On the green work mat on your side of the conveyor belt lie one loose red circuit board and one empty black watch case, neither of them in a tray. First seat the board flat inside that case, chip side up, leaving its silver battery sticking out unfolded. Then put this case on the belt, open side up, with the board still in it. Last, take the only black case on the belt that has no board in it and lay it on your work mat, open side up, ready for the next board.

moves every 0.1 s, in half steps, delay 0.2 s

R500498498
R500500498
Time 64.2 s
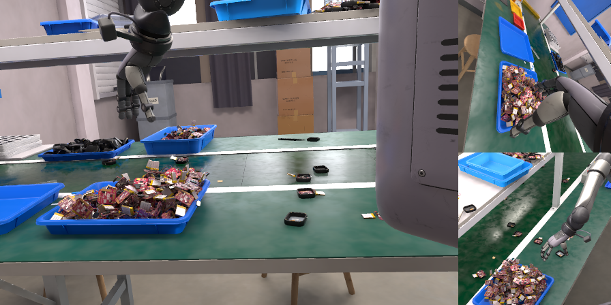C512 R461514400500600500436500577081t513490603i518589604m503590605r489590602e546443377

Re498494500
Re494488500
Re490480500
Re488474499
Re484470500
Re482466500
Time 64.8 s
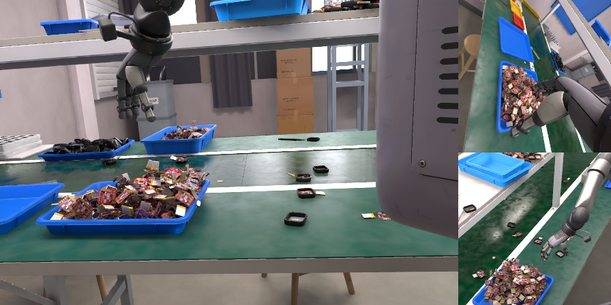C512 R461514400500600500436500577081t513490603i518589604m503590605r489590602e545440377

Re480464499
Re478464499
Re476464498
Re476464496
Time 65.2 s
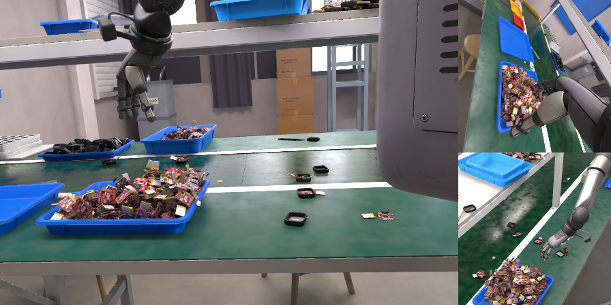C512 R461514400500600500436500577081t513490603i518589604m503590605r489590602e542434377

Re476466496
Re478470497
Re480474497
Re484480498
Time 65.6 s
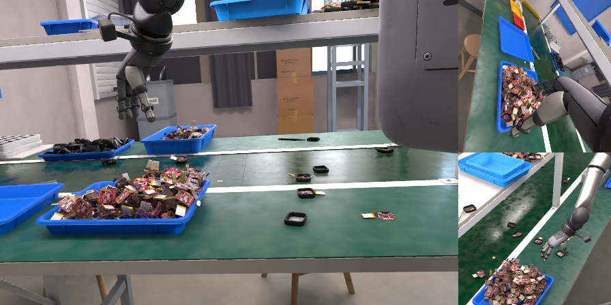C512 R461514400500600500436500577081t513490603i518589604m503590605r489590602e538428376

R500498498
Re492490498
hold
hold
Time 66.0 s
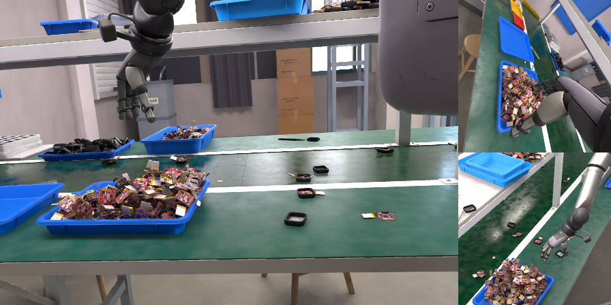C512 R461515400500600500436500577081t513490603i518589604m503590605r489590602e536425376

hold
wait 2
Ri499500500m500489500r500496501
Ri497500500m500467492r500476499
Ri496500500m501452473r501449481
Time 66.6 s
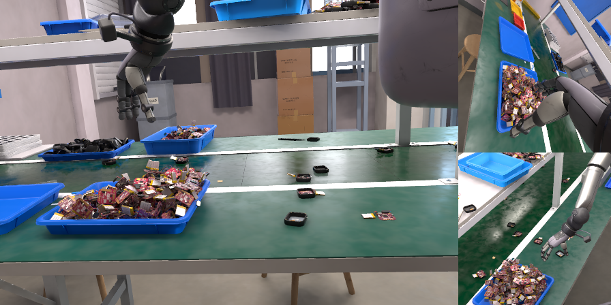C512 R461514400500600500436500577081t513490603i518589604m503589605r489590602e536425376

Ri496500500m502459461r502449459
Rm502478465r503469458
Rr502491470
hold
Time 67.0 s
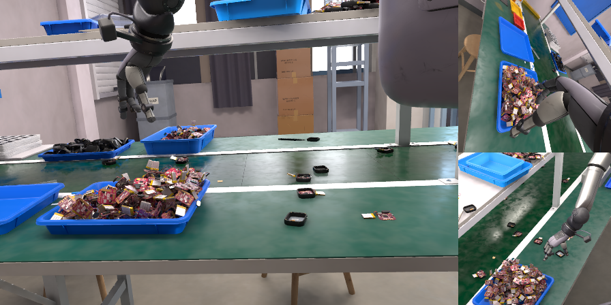C512 R461514400500600500436500577062t513490603i514589604m505539575r491536576e536425376

Rr500500495
Rt500506501i500494501
R504498499t500510499i500488494
R516498500500504500500t500512495i500488492
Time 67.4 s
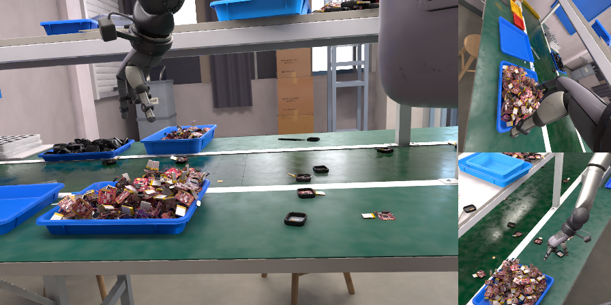C512 R461514400500600500436500577060t513490603i513587604m505536563r492533556e536425376

R538498503500508500500t500513488i500491488
R562498507500514500500t500511488i500492489
R586498509500518500500t500511491i500490494
R600498511500522500500t501511496i501490497
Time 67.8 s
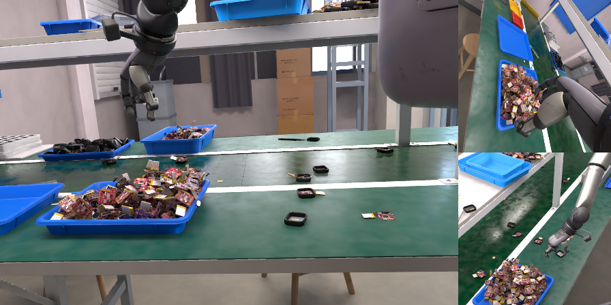C512 R464514401500600500438500579036t513505597i513572596m505536563r492534556e538422375

R610498513500524500500t500504499i501497498m500500499r500500499
R614500514500526498500t500502499i500498499
R614500512500526498500t500502499i500498500
R614502512500526498500
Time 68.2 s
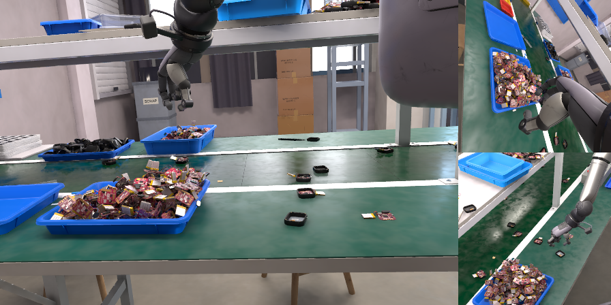C512 R482514403499600500449500586022t513515591i514563591m505536562r492534555e547415373

R614510512500526500500r500500501
R614526512500526500500t500504499i501494498r500500499
R614550514500526500500t500500501i500499500r500500501
R614572514500526498500t501500500i500501500
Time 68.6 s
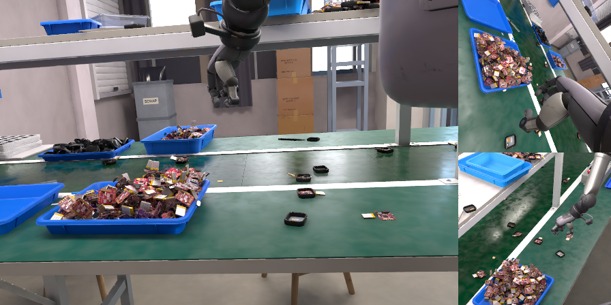C512 R502515405499600500463500593019t513517590i514561591m505536562r492534555e556412373

R612588514500526498500t500499501r500500501
R612594514500526498500
R613598512500526500500
R613598512500524500500e544586587
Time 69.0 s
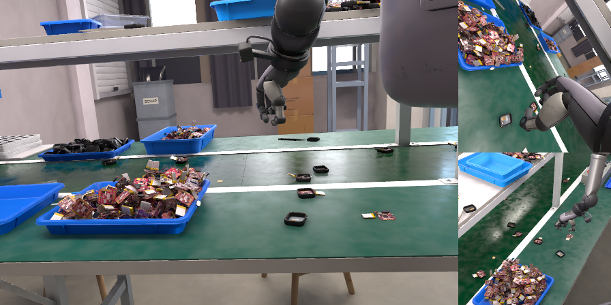C512 R522528408500600500479500598018t514518590i514560591m505536562r492534556e562419385

R613598512500524500500e550592580
R613596512500524500500e552594571
R610594513500524498500e551592558
R600588511500524498500e548588547
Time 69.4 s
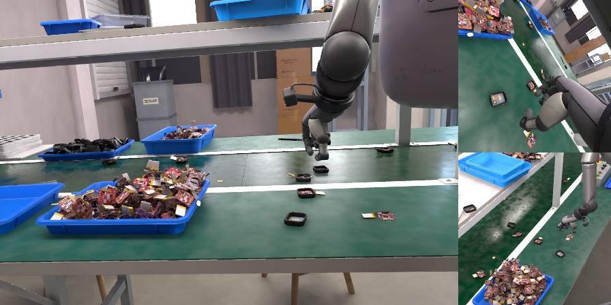C512 R542545410499600500493500600018t513518591i514561591m505536562r492534556e570434400

R586578509500520498500
R566566506502516500500
R542550504
R522534501
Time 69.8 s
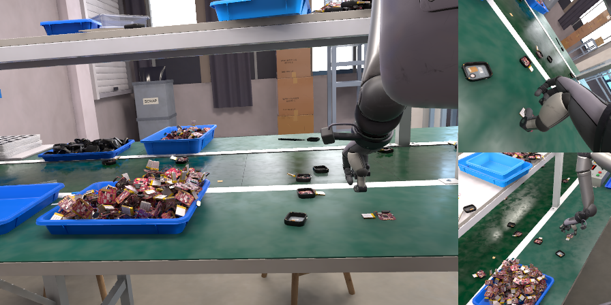C512 R559560413500600500507500600018t513518591i514561591m505536562r492534556e577448407

R508518500500502500500
hold
R499502498
hold
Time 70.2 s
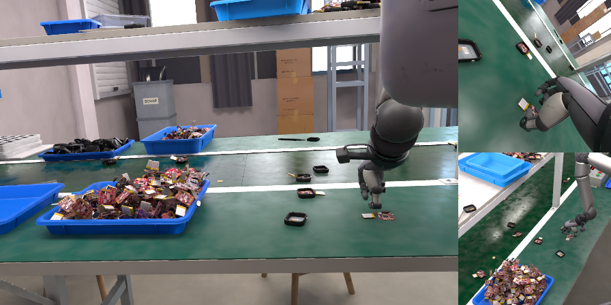C512 R563566413499600500510500600018t513518591i514561591m505536562r492534556e579453408

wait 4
R499498498
R499496498
hold
hold
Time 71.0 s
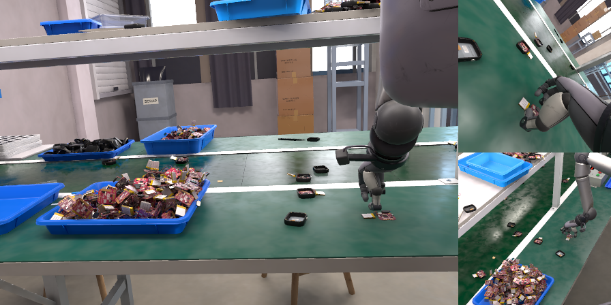C512 R563567413499600500510500600018t513518591i514561591m505536562r492534556e579453408

hold
R498504500
R500508502
R500518502
R500524502
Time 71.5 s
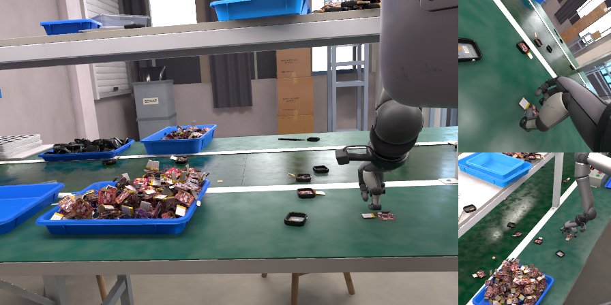C512 R563567413500600500510500600018t513518591i514561591m505536562r492534556e579454408

R500528500
R498524500t501505500i500496501
R498516500
R499508498i501495500
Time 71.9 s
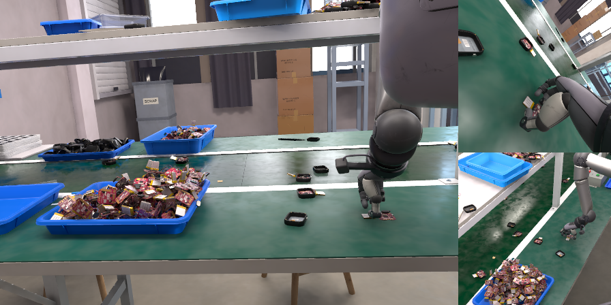C512 R563572413500600500510500600017t514518591i514560591m505536562r492534556e578458409

Ri501494500
Rt500502500i501494500
Ri500495500
Rt500502500i500495500
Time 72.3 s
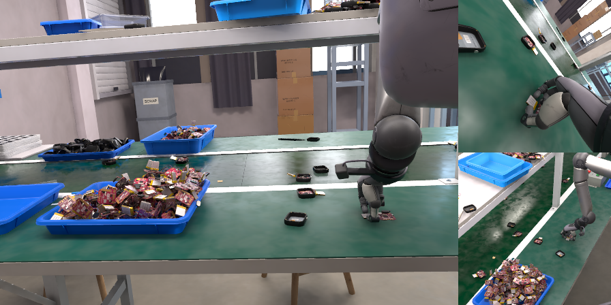C512 R563573413499600500510500600009t514523591i515553592m505536562r492534556e577460409

Rt500503500i500495500
Rt500500499i500498499
Rt501502498i501497497m500500499r500500498
Rt500503498i501496497m500500497
Rt501505498i501495498r500500497
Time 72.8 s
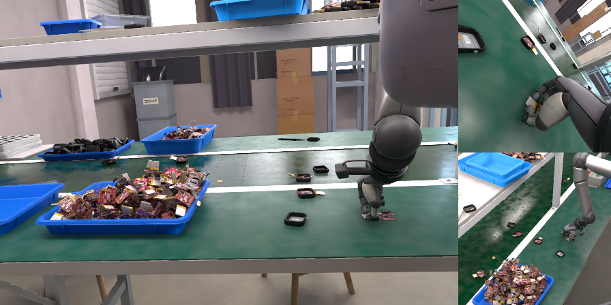C512 R563573413499600500510500600007t514524591i515550592m505536562r492534556e578459409

Rm500500497
Rm500500497r500500498
R498496500t500504498r500500498
R492488500
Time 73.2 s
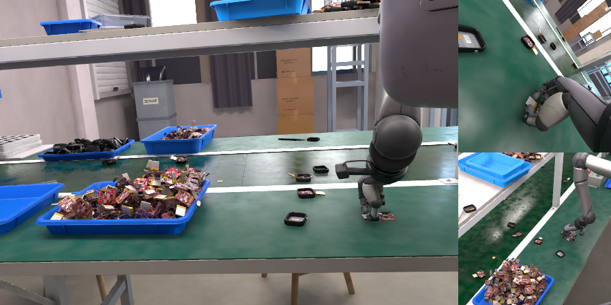C512 R563573413499600500510500600007t515524591i515551592m506536559r492534553e578459409

R483478502500504498500m500500498r500500498
R458468504500512498500
R433464506500522500500
R407468510500530500500m500501499r500501498
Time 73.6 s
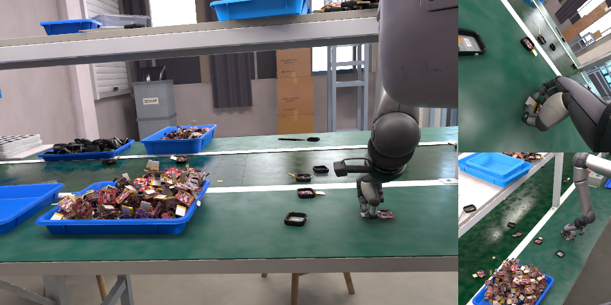C512 R561570414500600500511500599007t515524591i515551592m506536556r492534551e576457409

R392474510500534500500
R393484508500534500500
R404492505500530500500
R429498505500522500500
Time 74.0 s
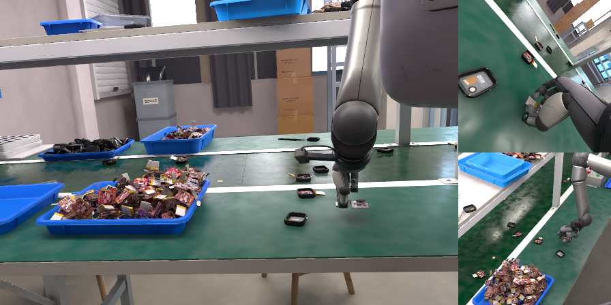C512 R546565416500600500528500596007t515524591i515551592m506537555r492535549e563454407

R454500503500514500500
R475500500500508500500
hold
hold
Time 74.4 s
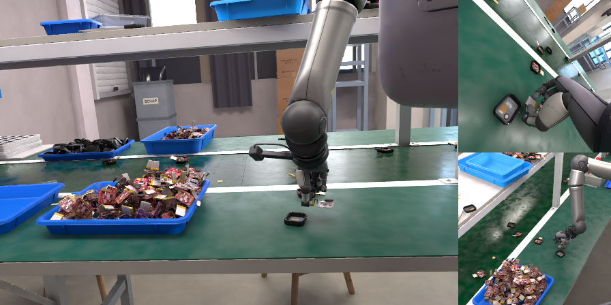C512 R534565417500600500541500591007t515524591i515551592m506537555r492535548e556455406

hold
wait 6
R494500499
R484502498
R466506498500502500500
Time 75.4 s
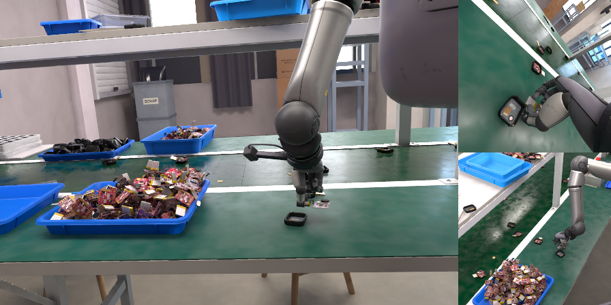C512 R533565417500600500541500591007t515524591i515551592m506537555r492535548e556456406

R451508498500504500500
R443512498
R445514499
R459514498500502500500
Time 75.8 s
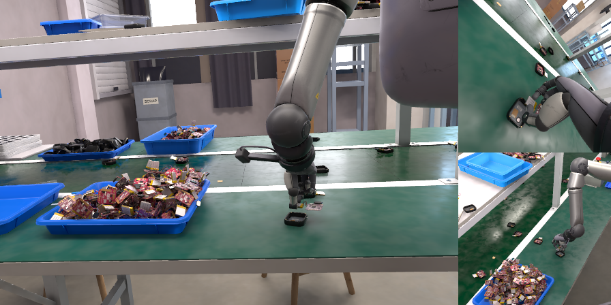C512 R527567417500600500543500590007t515524591i515551592m506537555r492535548e551458405

R478514499
R490514498
R498514500
R499512498
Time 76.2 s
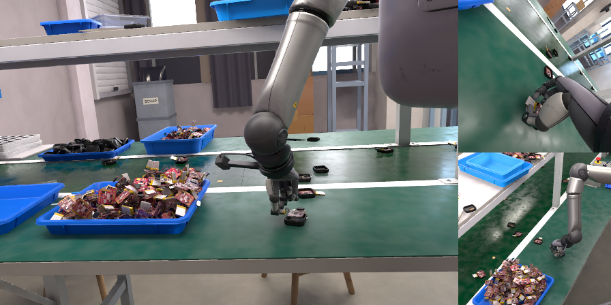C512 R521569417500600500544500590007t515524591i515551592m506537555r492535548e547461404

R500510498
R500508498
Rt500503499i501495498r500501500
Rt500501499i500498499
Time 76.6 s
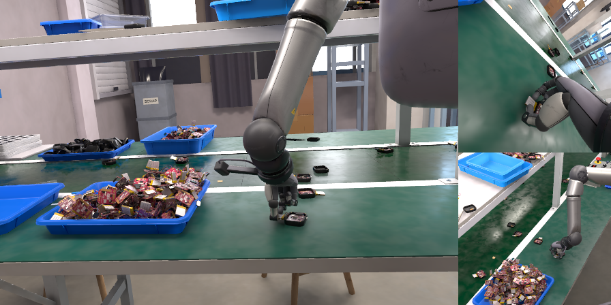C512 R521572417500600500544500590007t515524591i515551592m506537555r492535548e546463404

R499498498t500499500i500501500r500499500
Rt500498500i500503500r500499500
Rt500496500i500504500
Rt499492500i499510500m500500502r500500502
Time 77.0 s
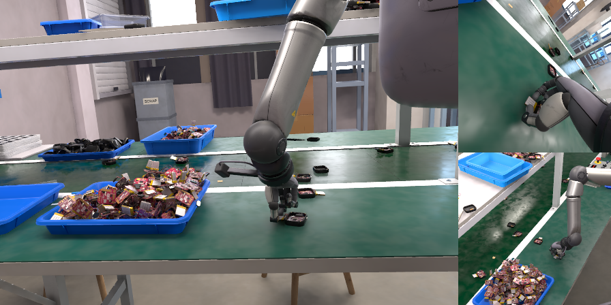C512 R521572417500600500544500590008t515524591i515551592m506537555r492535549e546463404

Rt498491500i498513499m500499505r500500504
Rm500499506r500499505
Rt499496500r500499505
Rm500500503
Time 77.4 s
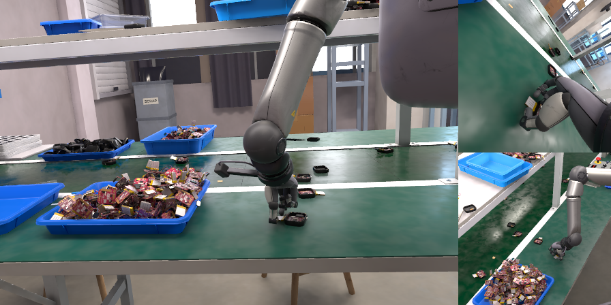C512 R521572417500600500544500590021t514516591i514562592m506537558r492534551e546463404

R500496498t500492504i500509506r500500502
R500494498t500489509i499515513e511498505
R500486498t500486513i500514513m500500501e513494505
R501480494498500501500t502490510i500511508e514482503
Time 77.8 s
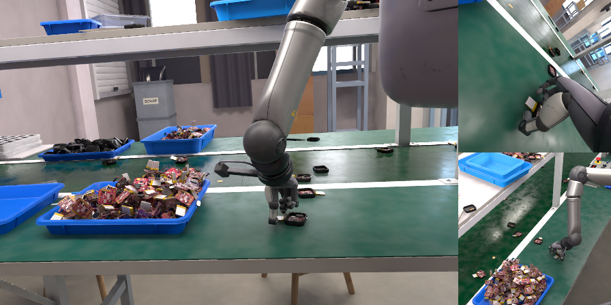C512 R521572417500600500544500590031t513510593i513570595m506536561r492533555e547463404

R505476487491500504500i501509502e523474506
R506464475486498507500t499499501i500502500
R510458459479498509500t498499500
R513464450474496512500i500499500
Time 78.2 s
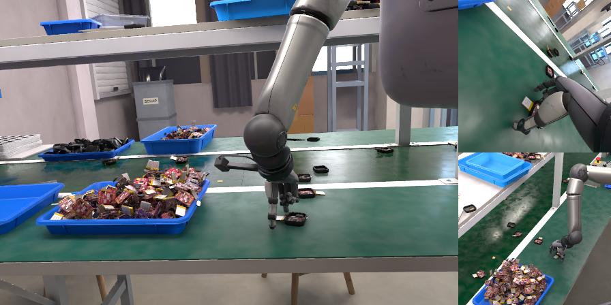C512 R521568416499600497544503590049t515498605i513583605m505536562r492534555e550459405

R513474450474496512500i500499500
R509486455479498511500
R506494468484498506500
R503496480
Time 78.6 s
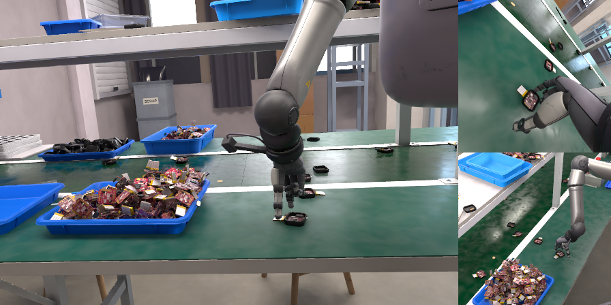C512 R523562407492598484541518589049t512497604i513582605m505536562r492534555e558454406

R500498490496500501500
hold
hold
hold
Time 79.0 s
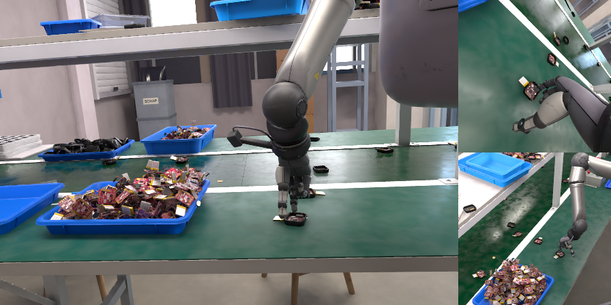C512 R523562404490597478540524588049t512497604i513582605m505536562r492534555e560453406

R500504500
R500510500
R500516500
R498518500
R499516498
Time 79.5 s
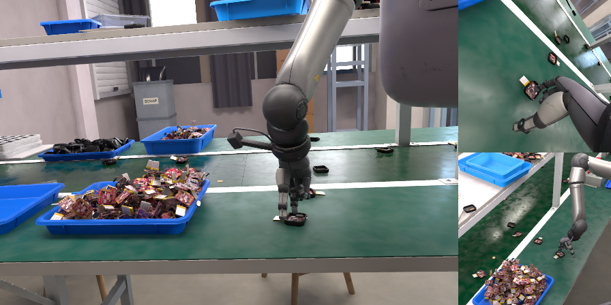C512 R523564404490597478540524588049t512497604i513582605m505536562r492534555e559455407

R500516498
R500514498
R500518498
R500524498
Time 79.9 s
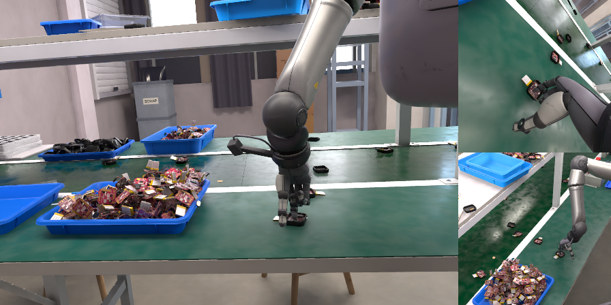C512 R523566404490597479540524588049t512497604i512581605m505536562r492534555e558456407

R500530498
R501534496
R503536497i502502500
hold
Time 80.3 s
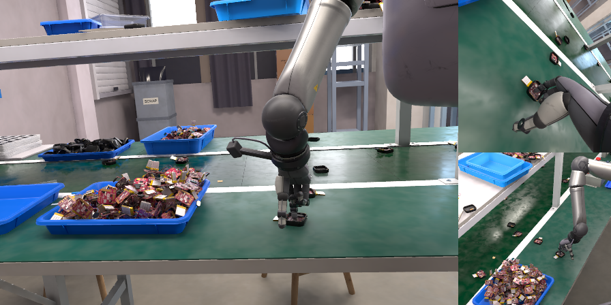C512 R523566404490598482540520589049t512497604i511580605m505536562r492534555e556457407

Ri503502500
R504530499
R504524499i504502500
R502512499i504503501
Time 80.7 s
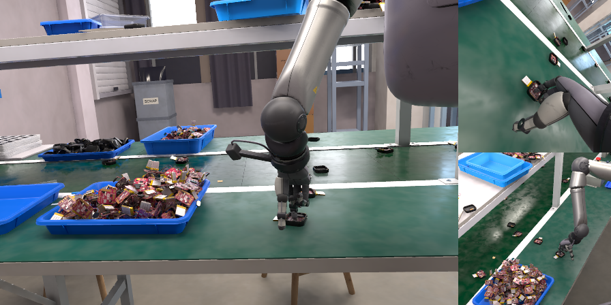C512 R523566404491598484540518590049t512497604i511580605m505536562r492534555e556458406

R502496499
R501484504491500502500i504503500
R497476512498500500500t500502499i501501498
R492476525510500494500t501507495i499491490
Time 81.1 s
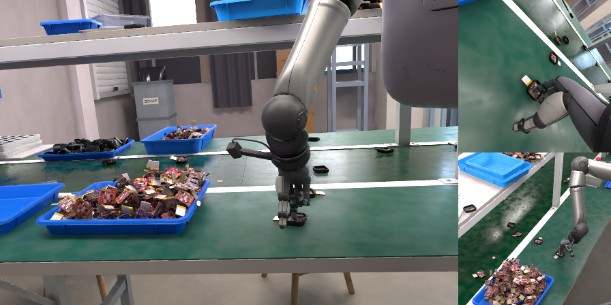C512 R523566404491598480540522589050t512497604i514582606m505536562r492534555e557456406

R488490538521500491500t501512488i498488487
R486510548526500488500t500511487i499489487
R486526548528500488500t500509490i500491493
R489534536521500491500t500509495i500491497
